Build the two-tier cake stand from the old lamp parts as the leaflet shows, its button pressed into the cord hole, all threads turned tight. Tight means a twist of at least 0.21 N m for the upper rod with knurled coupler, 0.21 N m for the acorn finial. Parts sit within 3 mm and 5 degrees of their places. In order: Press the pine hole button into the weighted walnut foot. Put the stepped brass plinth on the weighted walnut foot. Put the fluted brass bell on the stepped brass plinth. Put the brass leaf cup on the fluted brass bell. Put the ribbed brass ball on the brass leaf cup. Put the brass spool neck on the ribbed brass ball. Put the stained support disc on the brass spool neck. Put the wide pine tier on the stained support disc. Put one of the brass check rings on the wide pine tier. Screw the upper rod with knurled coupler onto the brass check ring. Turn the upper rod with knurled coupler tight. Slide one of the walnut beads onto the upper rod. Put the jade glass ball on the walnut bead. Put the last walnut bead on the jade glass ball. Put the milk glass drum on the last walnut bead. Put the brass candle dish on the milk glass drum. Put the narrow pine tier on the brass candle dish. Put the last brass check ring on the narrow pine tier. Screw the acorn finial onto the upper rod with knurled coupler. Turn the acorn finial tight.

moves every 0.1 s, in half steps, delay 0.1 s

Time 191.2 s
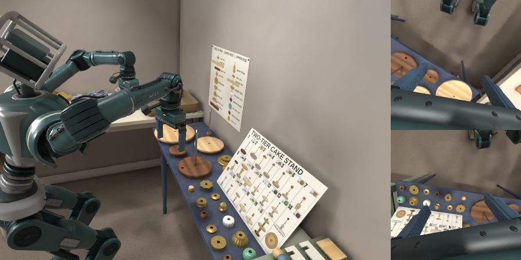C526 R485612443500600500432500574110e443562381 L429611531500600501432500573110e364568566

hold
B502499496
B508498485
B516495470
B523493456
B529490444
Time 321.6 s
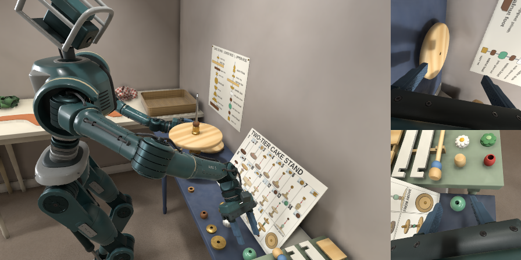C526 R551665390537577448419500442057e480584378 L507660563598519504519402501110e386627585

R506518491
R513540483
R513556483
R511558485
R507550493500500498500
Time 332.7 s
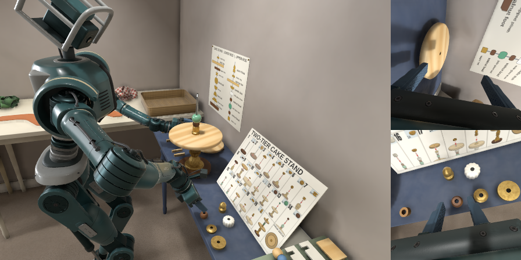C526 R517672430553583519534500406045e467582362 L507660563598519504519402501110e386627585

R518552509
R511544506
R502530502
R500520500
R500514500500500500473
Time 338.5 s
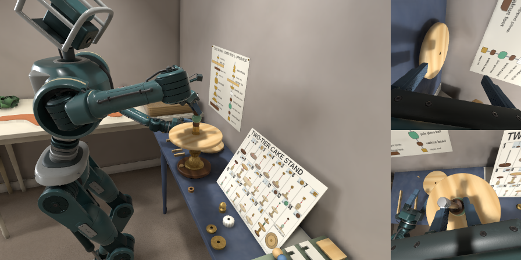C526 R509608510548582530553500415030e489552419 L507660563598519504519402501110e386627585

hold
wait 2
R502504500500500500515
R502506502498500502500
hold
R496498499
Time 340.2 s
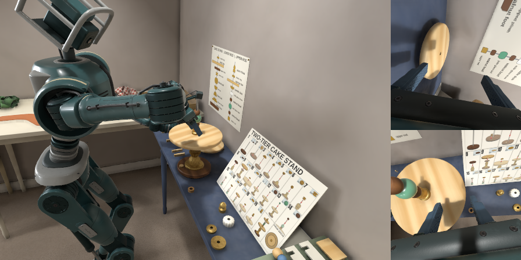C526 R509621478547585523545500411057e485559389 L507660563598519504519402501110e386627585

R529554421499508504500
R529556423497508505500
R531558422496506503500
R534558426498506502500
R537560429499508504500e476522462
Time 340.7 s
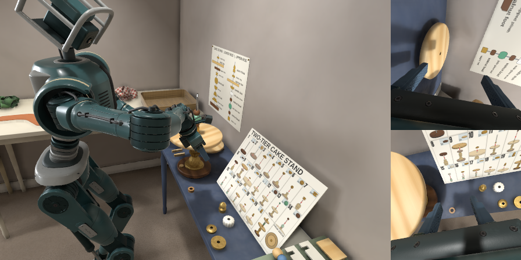C526 R517636456545587519539500408057e477567373 L507660563598519504519402501110e386627585

R539564431499508504500e483516475
R540562433498508502500e483520477
R540564433498508502500e486524480
R542564433498508502500e492522489
R542560436498508502500
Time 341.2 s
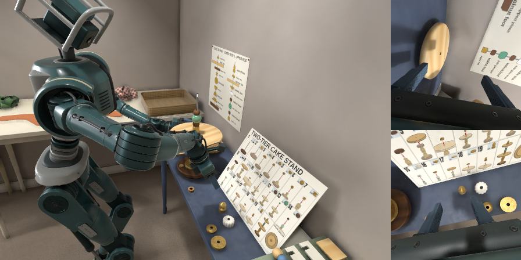C526 R528654437543589515532500405057e473573368 L507660563598519504519402501110e386627585

R537558440499506504500
R534552446499506504500
R525536462
R514522477500502500500
R506510489500502500500
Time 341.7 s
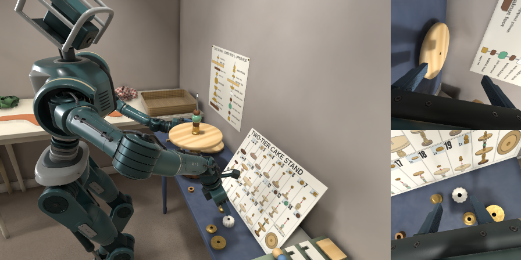C526 R537667423541591512528500404057e473577368 L507660563598519504519402501110e386627585

hold
hold
hold
hold
R509518504
R518536507
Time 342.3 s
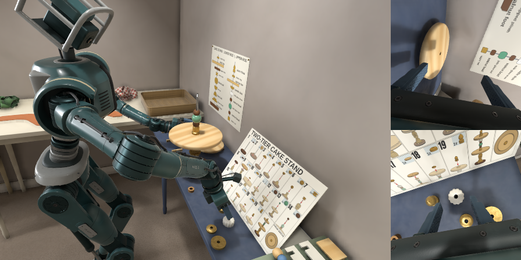C526 R538669422541591512527500404057e474578369 L507660563598519504519402501110e386627585

R522550508
R520554506
R511546504
R504532501
R502520500
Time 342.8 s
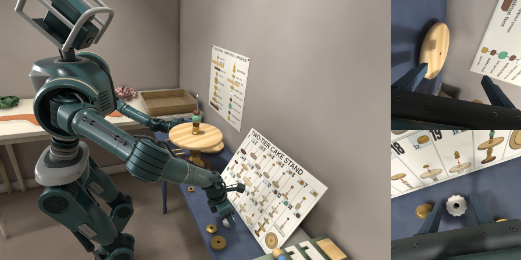C526 R542682424541591512527500404057e478584376 L507660563598519504519402501110e386627585

R500514500500500500473
hold
hold
hold
hold
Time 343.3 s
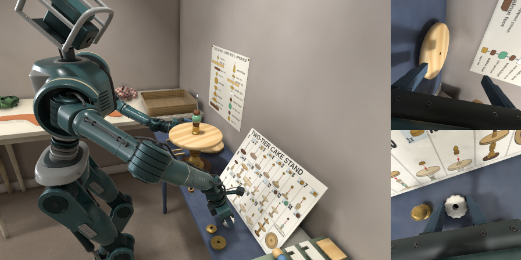C526 R542684424540591512527500404043e478585376 L507660563598519504519402501110e386627585

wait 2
R498474502500498500500
R496446509
R484428532500496500500
R474422552500496500500e498458490
R468420564500494500500
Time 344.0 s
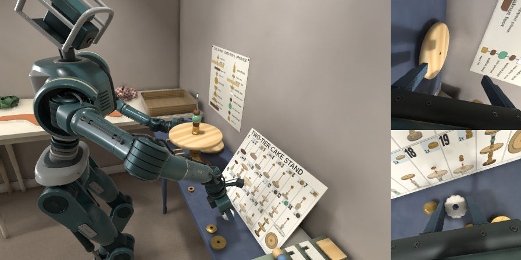C526 R539672428540591513529500404043e477578373 L507660563598519504519402501110e386627585

R466422566500494500500
R466422566500494500500
R466422566500492500500
R466422566500492502500
R466422566500494502500
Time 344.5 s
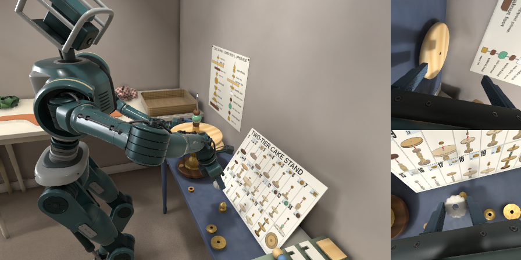C526 R530650446540590515535500406043e479569376 L507660563598519504519402501110e386627586

R464422566500494500500
R464422566500492500500e515458536
R467422568500492500500
R466424566500494500500
R466424566500494502500
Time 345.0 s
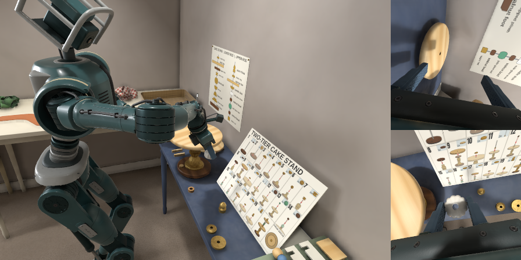C526 R521628464539590517541500409043e483559385 L507660563598519504519402501110e386627585

R466422566500494502500
R466422566500494500500
R466422564500494500500e504454552
R466422564500492500500e500452553
R466422566500492500500e499456555
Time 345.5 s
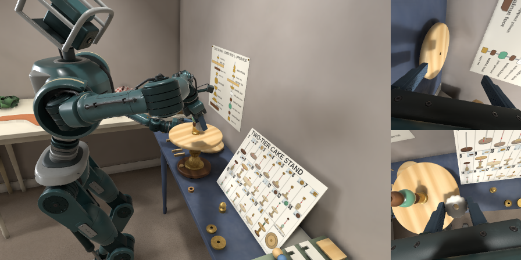C526 R512607482538591519546500411043e485547398 L507660563598519504519402501110e386627585

R466422566500494500500e497458558
R468422566500494500500e493460558
R469428561500494500500e491464555
R470436555502494500500e489470549
R480450541502496500500e491478536
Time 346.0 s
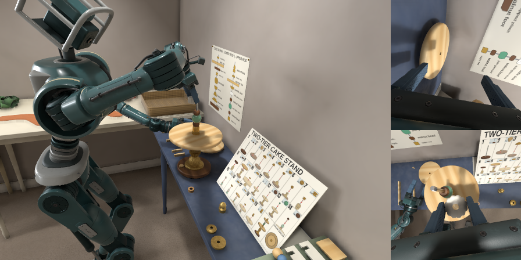C526 R503586500536591521551500414043e483537414 L507660563598519504519402501110e386627585

R488470523500498500500e493486524
R494486511500498500500
hold
hold
hold
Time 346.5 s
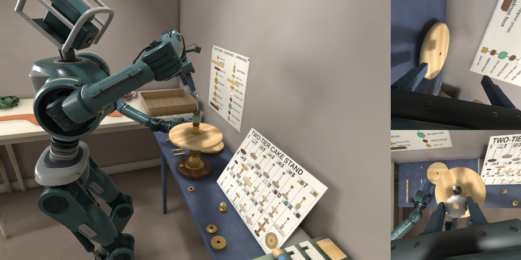C526 R500581505536591522553500415043e482535417 L507660563598519504519402501110e386627585

hold
R521500512
R539502523
R542508526
R533514520
R518518511
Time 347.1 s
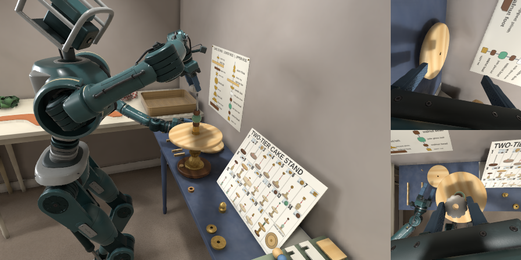C526 R508582509536591522552500415043e483538422 L507660563598519504519402501110e386627585

R507522503
R500526500
R500530500e504506497
R500548500e506512499
R500564500e510522500
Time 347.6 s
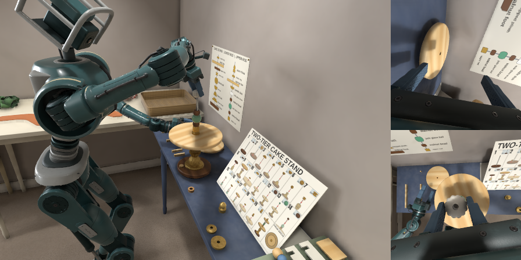C526 R509589510536591522553500415043e485541422 L507660563598519504519402501110e386627585

R500564500
R500550500
R500536498
R500522498
R500510500
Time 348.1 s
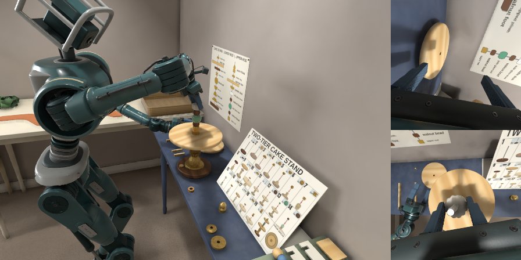C526 R509603510536591522553500415043e487546422 L507660563598519504519402501110e386627585

hold
R500504500
hold
R500500500
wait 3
R500502500500500500515
R500504500
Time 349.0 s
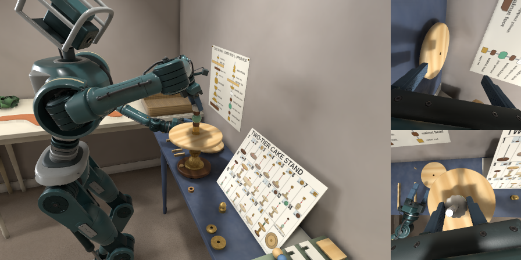C526 R509604510536591522553500415045e487546422 L507660563598519504519402501110e386627585

hold
R498498498
R481488485
R467482468500502500508
R474500440500508500500
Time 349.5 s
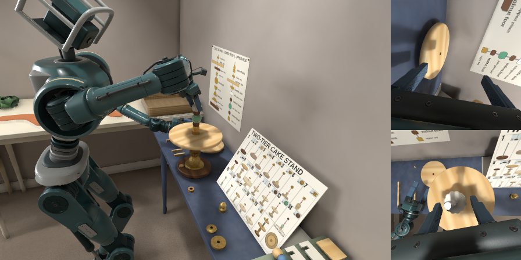C526 R505602506536590522552500415066e487545419 L507660563598519504519402501110e386627585

R490528420498512500500
R507548411498516502500e498514429
R515556413498516502500e498522429
R520556414498516502500e495524436
R520558414498516502500
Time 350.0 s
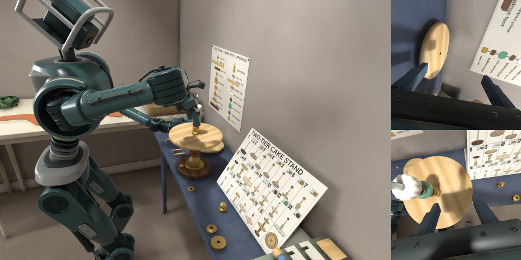C526 R507614483538591516540500408066e486549400 L507660563598519504519402501110e386627585

R520560414500516502500
R520558414500516500500
R520558414498516500500
R519558413498516502500
R520558414498518502500e476530442
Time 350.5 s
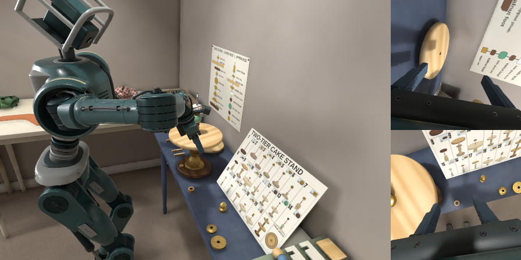C526 R512630460539591511526500403066e481559382 L507660563598519504519402501110e386627585

R519560413498518500500e473526446
R520558414500516500500e469526447
R522558414500516502500
R522556414500516500500
R520558414498516500500
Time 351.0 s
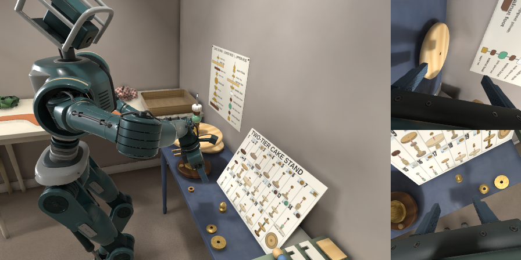C526 R517646436539592504510500401066e473567368 L507660563598519504519402501110e386627585

R519558413498516500500
R522556414500516500500
R520558414500516502500e469528469
R520558414500516502500e471526475
R518554419500516500500
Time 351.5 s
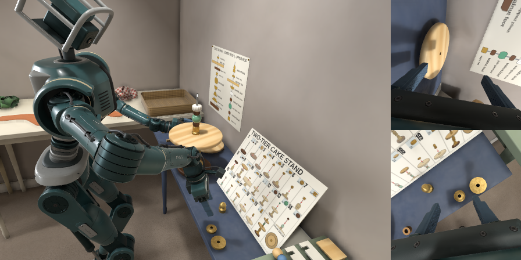C526 R523662412538593498495500400066e464574359 L507660563598519504519402501110e386627586

R518546427500514500500
R512534447500510500500
R507522466500506500500
R503510485
R501502496498502500500
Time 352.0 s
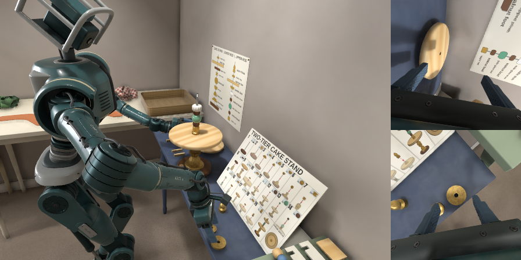C526 R525670399537593495487500401066e462576357 L507660563598519504519402501110e386627585

hold
hold
R508516500
R516532501
R522544500
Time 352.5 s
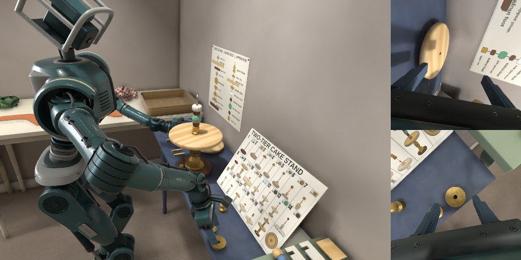C526 R527674399537593494486499401066e464578359 L507660563598519504519402501110e386627585

R522546500502502500500
R514538499
R504526499
R500518500
R500512500500500500473
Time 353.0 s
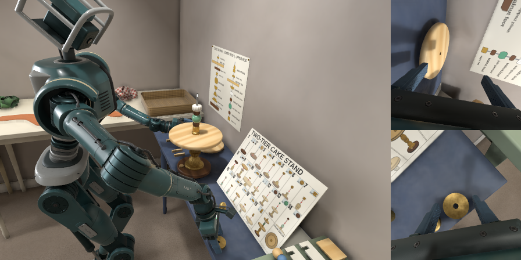C526 R530683399537593495486500401066e468582363 L507660563598519504519402501110e386627585

R500506500
R500502500500498500500
hold
hold
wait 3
R498476502
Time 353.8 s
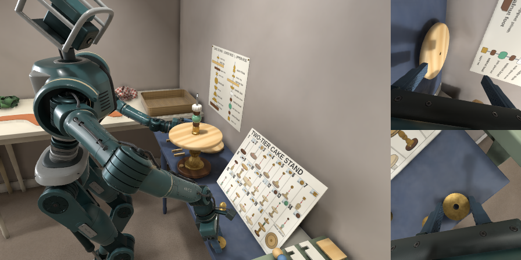C526 R530684399537593495487500401051e469582364 L507660563598519504519402501110e386627585

R496450509500498500500
R490434533500494500500
R484432554500490500500e497472495
R481432569500488500500e507472505
R480434571500486500500
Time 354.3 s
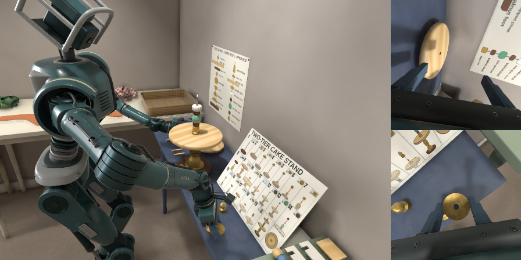C526 R528669408538593497492500400051e467575361 L507660563598519504519402501110e386627585

R478434574500486500500
R478432574500486500500
R478434574500486500500
R478434574500486502500
R478434572500486502500
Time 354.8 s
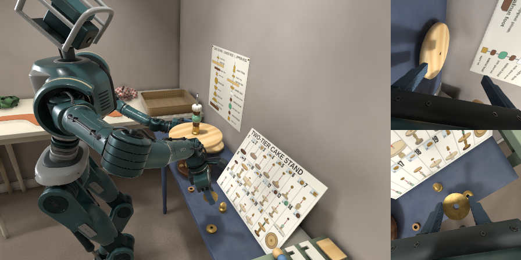C526 R522651428538592502505500400051e471570365 L507660563598519504519402501110e386627585

R478434572500486500500
R478434574500486500500e525464534
R480434573500486500500
R480434571500486500500
R478434572500486500500
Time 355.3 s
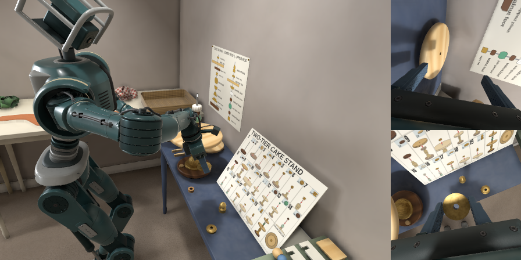C526 R516632448537593507518500402051e477561375 L507660563598519504519402501110e386627585

R478436572500486500500
R478434574500486500500
R478434574500486500500
R478434572500486500500e515460552
R480434571500486500500e511458555
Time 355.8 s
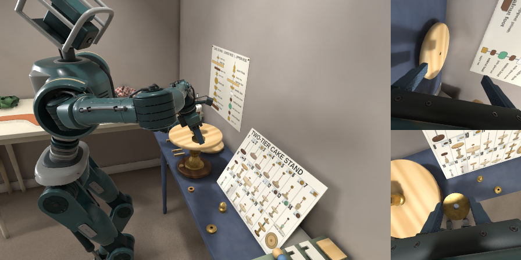C526 R510614468536593511531500405051e483552389 L507660563598519504519402501110e386627585

R480434573500486500500e509462555
R478434574500486500500e506464558
R478432572502486500500e502466559
R480432571502486500500e499468557
R480434571500486500500e498470560
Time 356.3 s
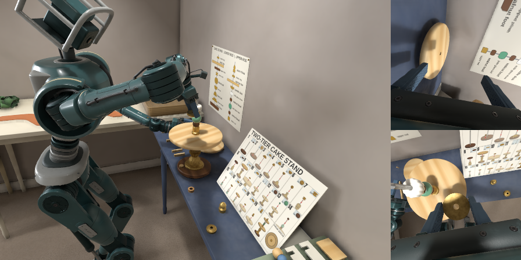C526 R504596488534593516543500410051e484542405 L507660563598519504519402501110e386627585

R479438567500486500500e495472558
R481446559500488500500e494476550
R488460541502492500500e493482538
R493476526502496500500
R496490513
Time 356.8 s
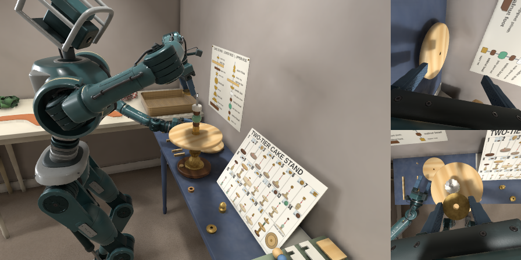C526 R500582503532593520552500414051e483536417 L507660563598519504519402501110e386627585

hold
hold
hold
hold
R518500511 L503514504
R537500523 L504526507
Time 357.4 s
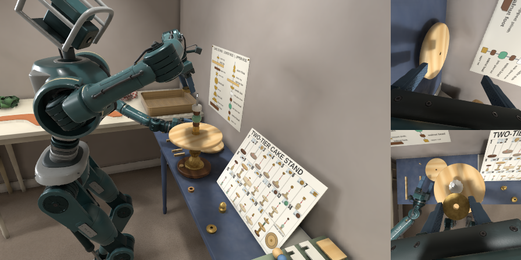C526 R500581504532593520552500415051e483536418 L507660563598519504519402501110e386627585

R544504528 L504534509
R540506525 L504532507
R526514515 L503524504
R512520508 L502516502
R502522502 L500510502
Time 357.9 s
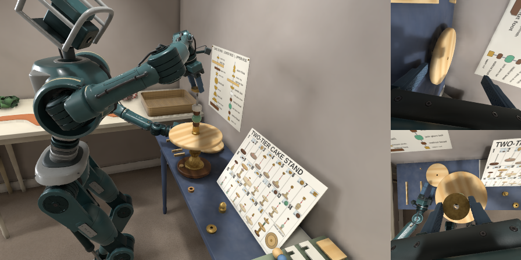C526 R509584510532593520552500415051e484540424 L508668565598519504519402501110e386632580

R498524500 L500510500
R500532500e504508499
R500540500e504510499 L500504500
R500542500e506514499
R500540500e506516499
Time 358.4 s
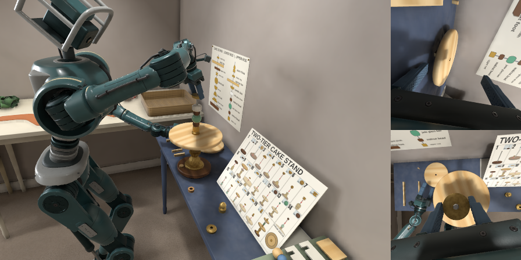C526 R509593510532593520552500415051e486543424 L508669565598518504518402500109e386633579

R502530500
R500520500
R500510500
hold
hold
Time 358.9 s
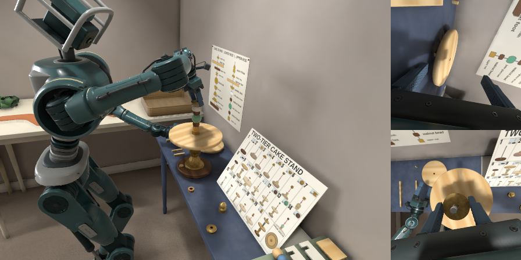C526 R509598510532592520552500415051e487545423 L508669565598518504518402500109e386633579

R500500500
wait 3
R500504500500500500515 L504502501
R500504500500498500500 L508500500
R502504500 L518498500
R500500498498500502500 L525500501
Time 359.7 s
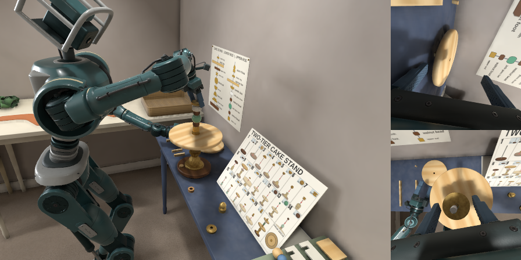C526 R509599510532592520553500415066e487545423 L510669565598519504519402501110e387633579

R483490487 L527500501
R466482472500502500486 L525500501
R465500448 L522500500
R473526428500504500500 L520500500
R490548420e500514429 L512500500
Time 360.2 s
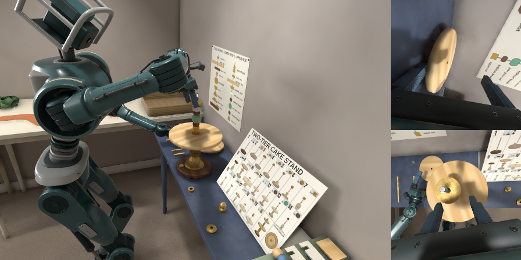C526 R502599499532593519551500414052e486544413 L516669565598519504519402501109e393634577

R500560420498504502500e498520429 L506500501500500500460
R505564422498506502500 L502500500500500500460
R505566424498506500500 L502498500500500498460
R505566424498506500500 L500496500500500498460
R507564421 L498500500500500500460
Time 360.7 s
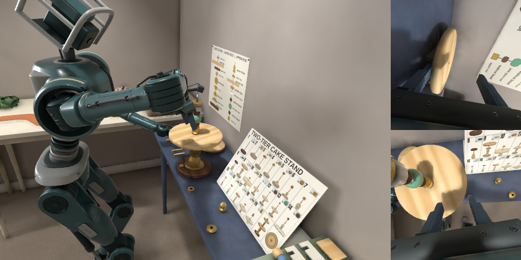C526 R503616478533593517547500412052e485552394 L517669565598519504519402501081e393634577

R509564421500504502500 L500500500500500500460
R511566422500506502500e477532435 L500498500500500500460
R513566424498506500500 L500498500500500500460
R515564424498506500500 L500500500500500500460
R519566423500506500500 L500500500500500500460
